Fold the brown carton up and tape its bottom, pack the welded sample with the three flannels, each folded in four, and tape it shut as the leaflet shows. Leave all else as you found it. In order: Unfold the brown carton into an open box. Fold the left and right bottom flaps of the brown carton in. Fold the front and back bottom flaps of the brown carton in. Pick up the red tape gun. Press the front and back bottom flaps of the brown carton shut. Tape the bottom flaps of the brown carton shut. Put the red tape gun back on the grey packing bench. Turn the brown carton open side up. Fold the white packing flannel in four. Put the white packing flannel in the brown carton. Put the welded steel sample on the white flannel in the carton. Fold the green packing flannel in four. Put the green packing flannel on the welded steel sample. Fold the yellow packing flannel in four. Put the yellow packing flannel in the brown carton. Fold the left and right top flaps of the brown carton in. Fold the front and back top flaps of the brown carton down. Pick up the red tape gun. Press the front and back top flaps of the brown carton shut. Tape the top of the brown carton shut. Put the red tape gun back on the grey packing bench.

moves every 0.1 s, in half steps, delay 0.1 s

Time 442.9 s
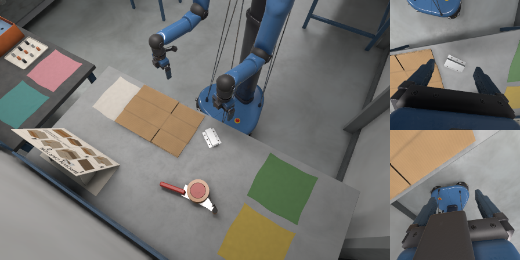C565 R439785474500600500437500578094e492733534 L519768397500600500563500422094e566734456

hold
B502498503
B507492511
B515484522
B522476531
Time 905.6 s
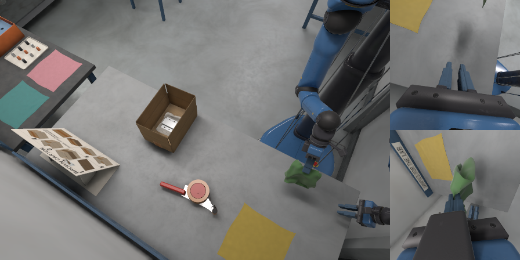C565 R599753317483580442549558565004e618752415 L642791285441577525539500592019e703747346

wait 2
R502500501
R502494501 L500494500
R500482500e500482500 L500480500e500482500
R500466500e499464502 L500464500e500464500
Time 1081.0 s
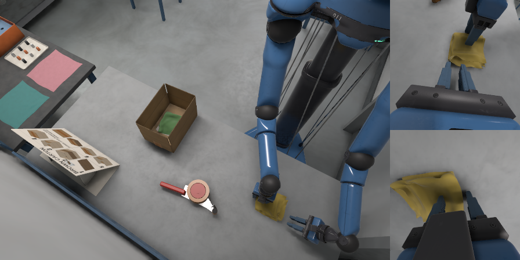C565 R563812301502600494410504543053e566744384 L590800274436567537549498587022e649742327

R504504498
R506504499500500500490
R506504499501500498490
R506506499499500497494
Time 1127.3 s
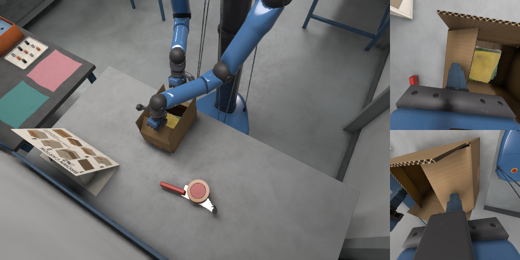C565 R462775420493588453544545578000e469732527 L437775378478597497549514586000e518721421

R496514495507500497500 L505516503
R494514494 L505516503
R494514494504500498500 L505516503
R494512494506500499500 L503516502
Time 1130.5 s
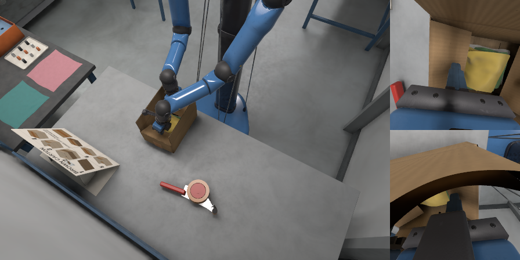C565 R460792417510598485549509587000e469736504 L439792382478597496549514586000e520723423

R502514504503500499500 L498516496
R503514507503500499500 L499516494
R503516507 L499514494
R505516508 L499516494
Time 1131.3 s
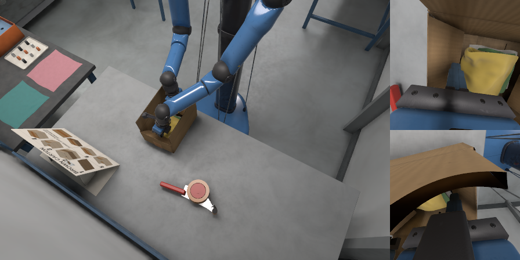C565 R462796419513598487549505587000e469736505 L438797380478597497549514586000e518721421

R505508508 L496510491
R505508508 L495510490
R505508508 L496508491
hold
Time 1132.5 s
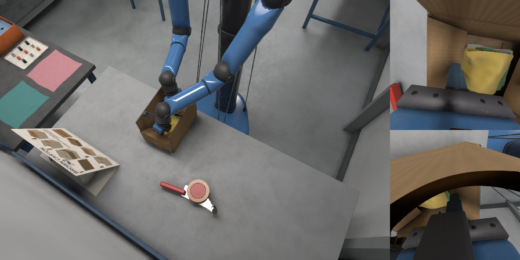C565 R460793417511598486549507587000e469736504 L439794382478598497549513586000e520722422

R498452499478500512500 L502448504
R502454501473500514500 L495448492
R501452503473500514500 L493446489
R499450502475500513500 L494446487502500501500
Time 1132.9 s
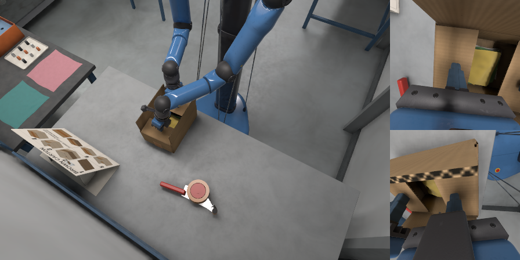C565 R460782416502595469547527584000e470735512 L439782382478597497549514586000e522724424

R494450501480500506500 L500448488502500504500
R491448499487502499500 L508448495503500507500
R489448498492502495500 L512448500504500509500
R488450497495500492500 L513446498504498509500
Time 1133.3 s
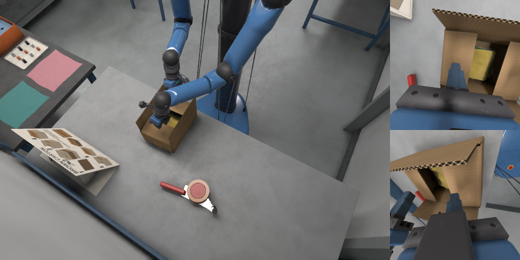C565 R458770416499590456547539579000e471734520 L440770381474597498548514587000e522724422

R483450497496500491500 L514448500505498508500
R480450497496502491500 L518452502505500510500
R476456497495502490500 L525458501506500513500
R468462494494502487500 L534466502508498514500
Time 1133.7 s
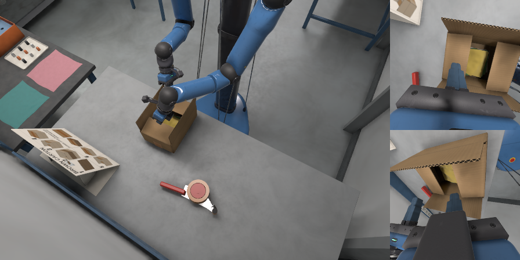C565 R454759416505588453550538577000e472734516 L443759381466594501546515587000e526726423

R461474495493502484500 L543478503508498517500
R455484496493502484500 L549488504508498517500
R452492494493502484500 L551494506508498517500
R451496496492502483500 L549496504508498517500
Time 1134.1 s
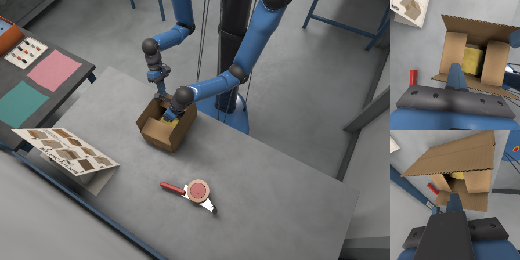C565 R445754415515584448556536575000e474735510 L453754382454589506543516589000e536730425

R451496496492502483500 L549498504508498517500
R449496494493502481500 L548498506508498517500
R450500497493502481500 L550502507508498517500
R452502498492502483500 L549506509507500516500
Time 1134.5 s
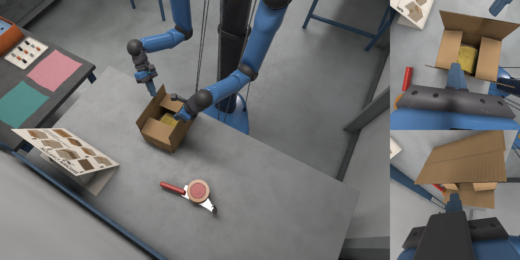C565 R434753414526578443562532572000e471736502 L464754383443581511539516591000e547734431

R458506502493502484500 L543508510505500515500
R466510505494502487500 L536508510504498512500
R474510505495502490500 L525508509504498509500
R482506503496502491500 L517506506503500507500
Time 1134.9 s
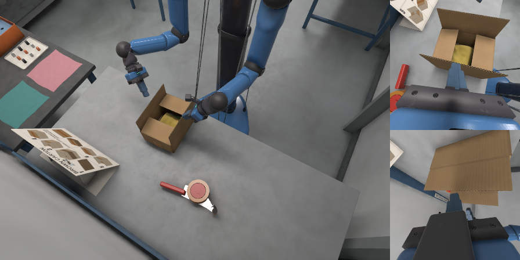C565 R425755414534571438566528569000e466736497 L473755385434574513536516592000e556736438

R492504502
L503500499
hold
hold
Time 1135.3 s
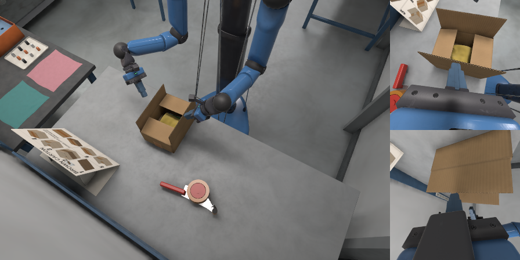C565 R424756414536569437568527569000e465736497 L475756385433573514536516592000e558736440

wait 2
L501500503
hold
L502500501
hold
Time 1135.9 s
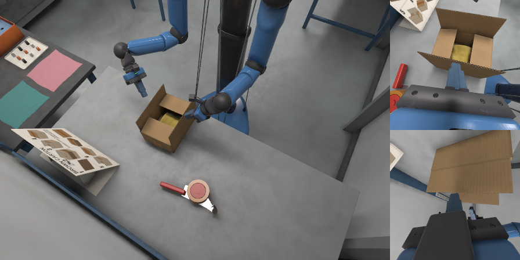C565 R424756414536569437568527569000e465736497 L475756386433573514536516592000e558736440

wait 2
R500510500 L498512499
R502524501 L498524499500498500500
R503536502500498500500 L498534496
R503544502 L496542495500498500500
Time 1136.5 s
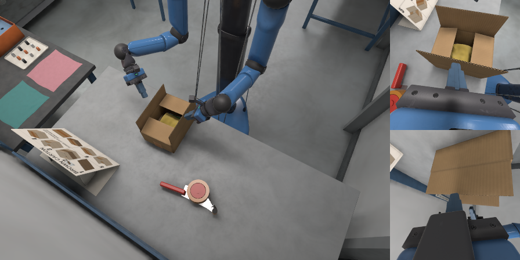C565 R424758415536569437568527569000e466736497 L475759385433573514536516592000e558736441

R502546501500498500500 L496546495
R503544499 L495544497500498500500
R511530497 L487530502
R518514494 L483514508
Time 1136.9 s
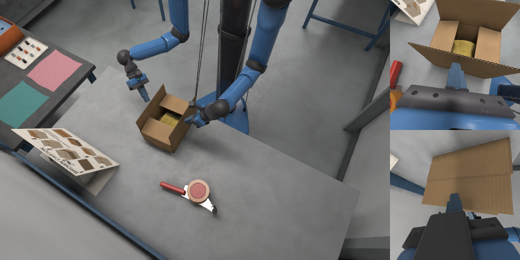C565 R424768415537569438566527570000e467736498 L474769384433573513535515592000e559736442

R512504496 L489504507
hold
L500498500
hold
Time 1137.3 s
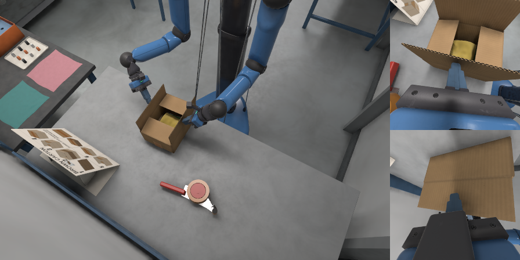C565 R427770414537569438566527570000e468736499 L471771386433573513535516593000e559736442

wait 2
R501500498 L499500502
R505500496501500503500 L495500504
R509500496 L492500505
R510500495 L490500505498500499500
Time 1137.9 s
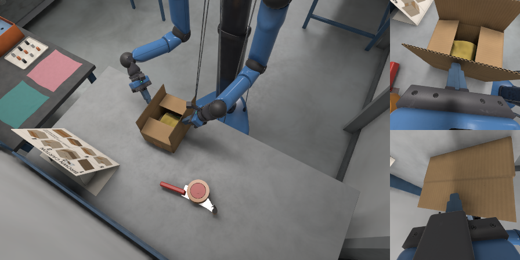C565 R427770413537570438566527570000e468736499 L471771386433573513534516593000e559736442

R511502493 L489500507
R513502494 L488502509
R513502494500498500500 L487502506501500498500
R513502494 L487502506
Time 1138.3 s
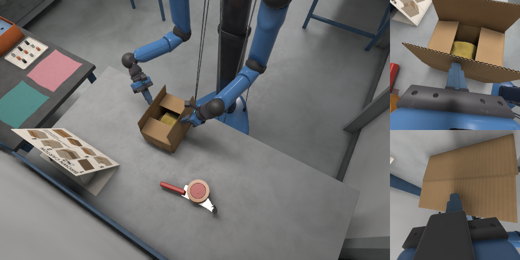C565 R429771412535570438566528570000e469736500 L470771387433573512534516592000e558736442

R516504493502500501500 L486504508
R516506493 L486504508500500500500
R516506493 L488504509
R516506493 L488506509
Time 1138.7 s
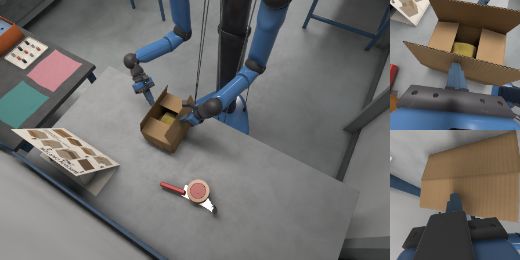C565 R431771411534571439566528570000e470736500 L467771388434574512534516593000e558736441

R516508493 L486506508498502499500
R500500500 L501500498500500500500
L503500499
hold
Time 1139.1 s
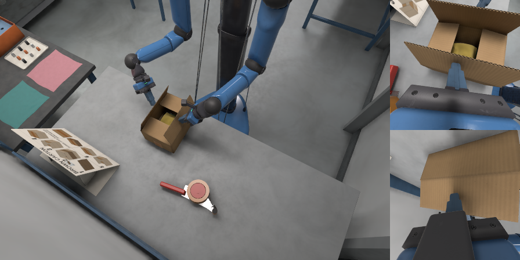C565 R431771412534571439566528570000e470736501 L467771388434575511534516593000e558736441

R504502498500500500500
hold
hold
R504504498 L495502504500502500500
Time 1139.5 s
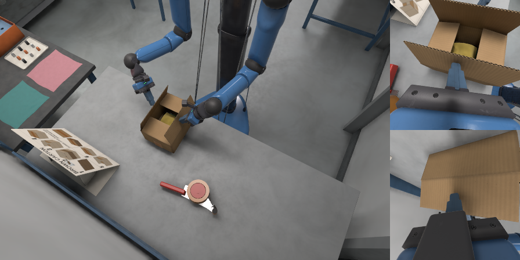C565 R431771411534571439566528570000e470736501 L467771388434574511534516593000e558736441

R507504497499498497500 L494502506
R509506496 L491502506
R513508494 L488504509
R516508493 L485506512502502501500
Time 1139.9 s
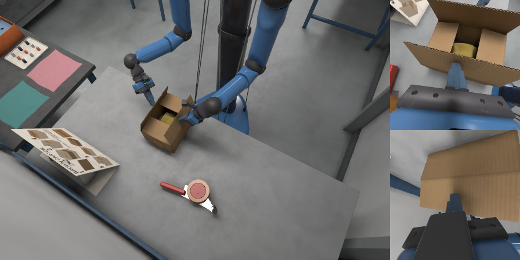C565 R431771411535571439565528570000e470736500 L467771388434575511535516592000e558736441

R500500500500500500500 L500500500500500500500
R499500502501498498500 L500500500
L496502502502502501500
L496502502502502501500
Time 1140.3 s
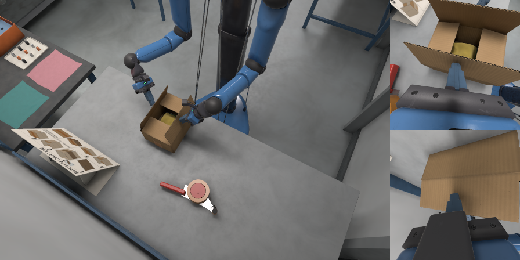C565 R431771412535571439565528570000e470736500 L467771388434575511534517592000e558736441

hold
hold
R494502506497500498500 L507500500503500502500
R484500511496498495500 L518498494
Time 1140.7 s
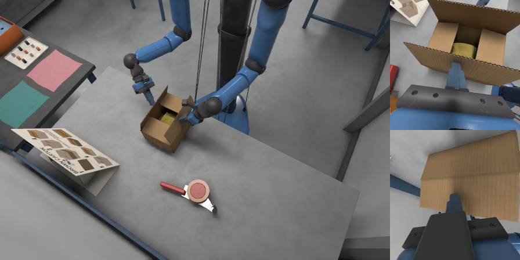C565 R431771412535571439565528570000e469736500 L468771388434574512535516592000e558736441

R475496517498498496500 L526494488502500504500
R470488519498500496500 L528486485
R478472512 L521472489502500501500
R491458504 L508458495
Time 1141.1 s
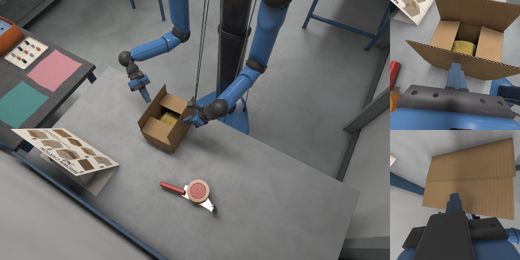C565 R425769415538568437566528570000e468736499 L473768385433573513534515593000e559736442

R497452501 L501454498
R499454502 L501456498
R500462500 L502462501
R500472500 L502472501
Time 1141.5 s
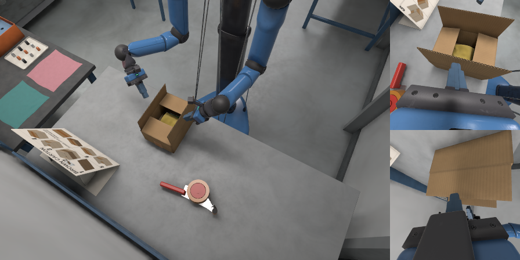C565 R424759415538568437566528570000e466736497 L474759385433573513534515593000e558736441

R500484500 L500486500
hold
R500500500
hold
R502500501
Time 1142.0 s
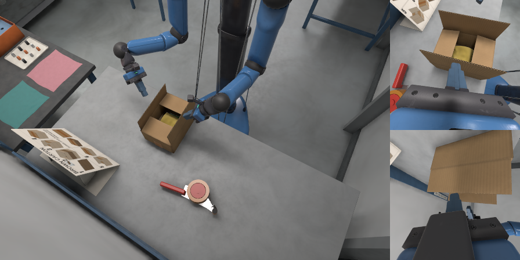C565 R424756415538568437566528570000e465736497 L474756385433573513534515593000e557736440

R508498498502500504500 L491498499499500497500
R518496494503500507500 L481496500497500493500
R527494491504498512500 L471494498496502491500
R535494489505498515500 L462494497494502487500
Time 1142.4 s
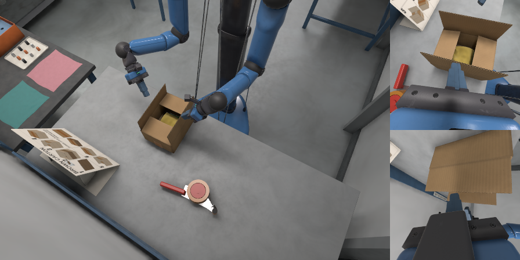C565 R427755415535571439565529571000e466736498 L471755385435575513535515592000e556736438

R546496491507498519500 L453496499493502484500
R551498494508498521500 L447498498493502481500
R553500502510498522500 L445500494490502478500
R554504508510498522500 L445504494490502478500
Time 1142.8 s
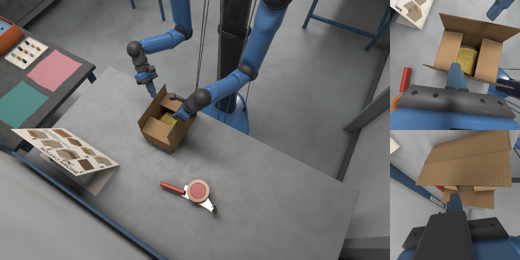C565 R436755413526578443559534573000e471736502 L461755384444582510538515591000e547734432

R554506508510498522500 L447504495490502478500
R554506508510498522500 L447506495489502477500
R551514508508498521500 L448512493489502477500
R545526507509498520500 L452522494492502479500
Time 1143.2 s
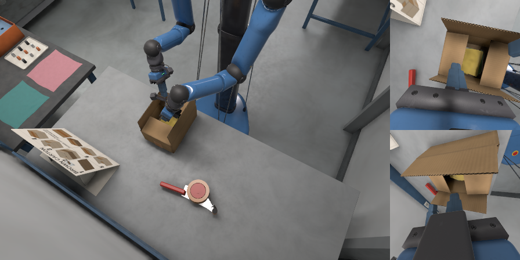C565 R449756414510586450551538577000e474735510 L448757383462593503543515589000e533729425

R535540508507498516500 L464536494493502484500
R525550506504498512500 L476550497493502489500
R517556506503498507500 L485556498495502492500
R515556507502498504500 L492556497497500493500
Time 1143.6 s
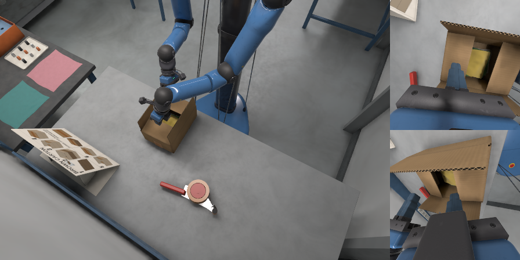C565 R456766416501589455545540580000e472734518 L440766382474597499546514588000e523724423

R511550505501500506500 L494552499498500496500
R510542504501500506500 L494546499498500496500
R507532504 L496534500
R503522502 L496522500498500499500
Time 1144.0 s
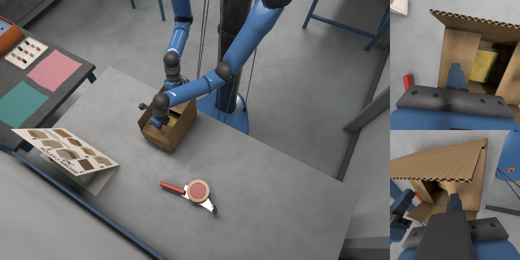C565 R458776417498590456544541580000e471733521 L439776381478597498547513587000e521723423

R503512502502500501500 L500510500
hold
L503500499
hold
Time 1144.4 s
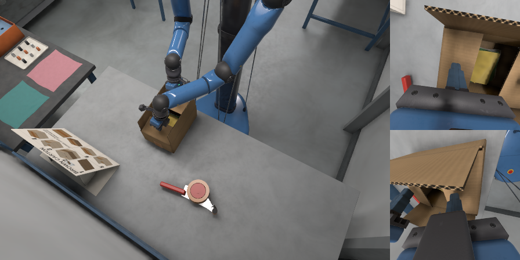C565 R459779417497590457543540581000e471733522 L438779381478598497547513587000e521723423

L500500500
hold
R500502500 L499502502
R500504500503500499500 L501504503
R500508500505500496500 L502508501
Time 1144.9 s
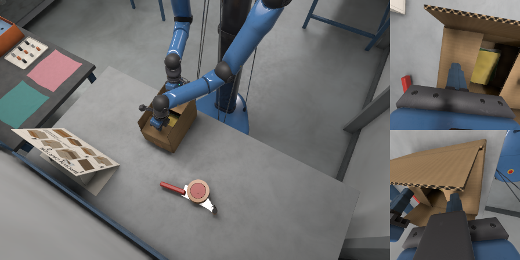C565 R459779417497590457543540581000e471733522 L438779381478598497547513587000e521723423

R501510498508500495500 L502510501
R500510500507498497500 L502510501
R500510500507498497500 L501510503
R500512500508500495500 L502510504
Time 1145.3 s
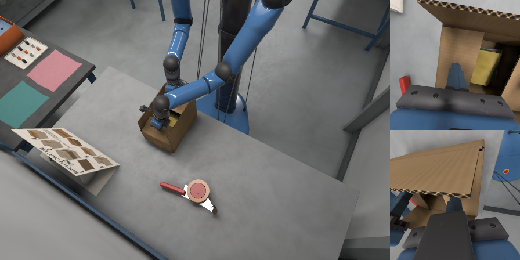C565 R459781417500592461544535583000e471734519 L439782381478598497547513587000e521723423

R500512500508502495500 L502510504
R502512501507500497500 L502510504
R502510501507500497500 L501510503
R500510500508500495500 L501510503
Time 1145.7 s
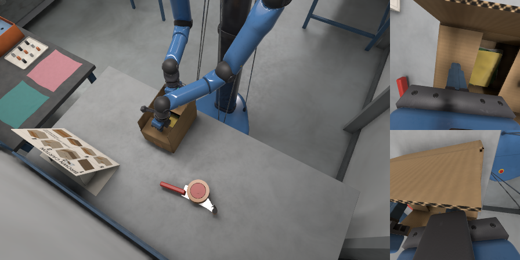C565 R459784417503594466545529585000e470735516 L439784382478598497547513587000e522724423

R500512500508500495500 L502510504
R500512500507500497500 L502512504
R500512500507500497500 L501512503
R500512500507500497500 L501512503
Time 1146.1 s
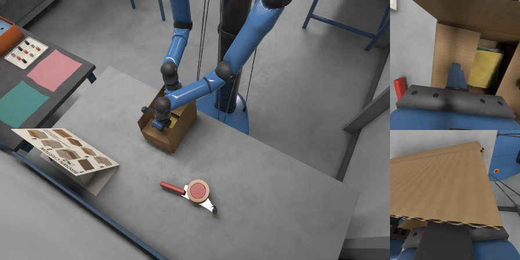C565 R459787417506596472546522586000e470735512 L439787383478598497547513587000e522724424

R500512500507500497500 L501512503
R500510500507500497500 L502512501
R500512500508500495500 L500512500
R500512500507500497500 L500512500
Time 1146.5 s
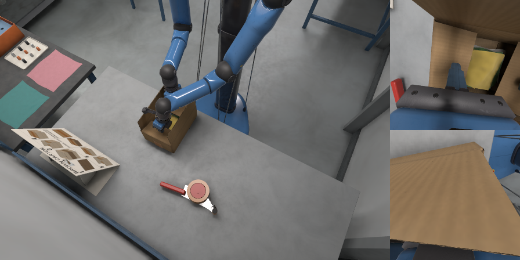C565 R459789417508597477546517587000e470736509 L440789383478598497547513587000e522724424

R502512501505500496500 L498512499
R502512501505500496500 L499512497
R500512500504500498500 L499510497
R499512502506500499500 L499512497
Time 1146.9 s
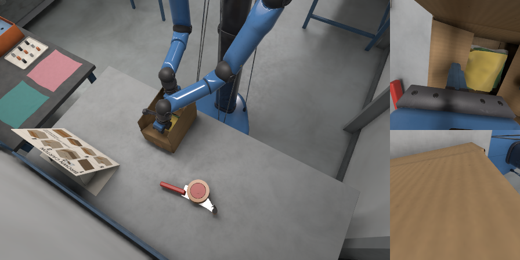C565 R459791418511598481547512588000e469736507 L439791383478598497547513587000e521724423

R501512503506500499500 L498512496
R501512503504500498500 L498512496
R501512503504500498500 L498512496
R502512501505500496500 L498514496
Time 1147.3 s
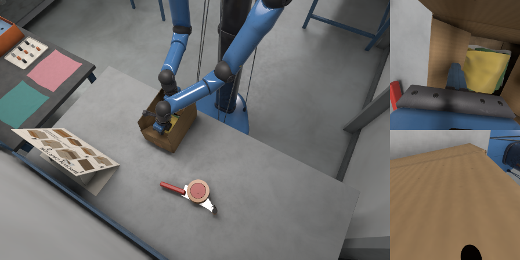C565 R460793418512598485547508588000e469736505 L439793382478598497547513587000e520723423

R501512503505500496500 L498514496
R502512504506500499500 L499512494
R503512507506500499500 L499512494
R505510508505500496500 L499512494
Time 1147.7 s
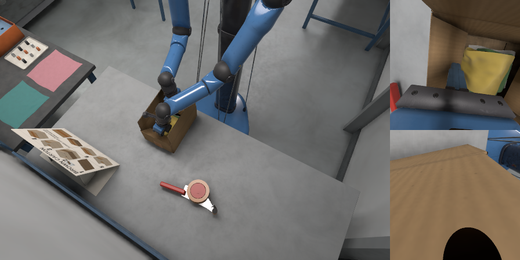C565 R460796419514598489547503588000e469736503 L438796381478598497547513587000e519722422

R505510508505500496500 L499512494
R504510509507500497500 L497510493
R505510510508500495500 L496508491
R505510510508500495500 L495508490
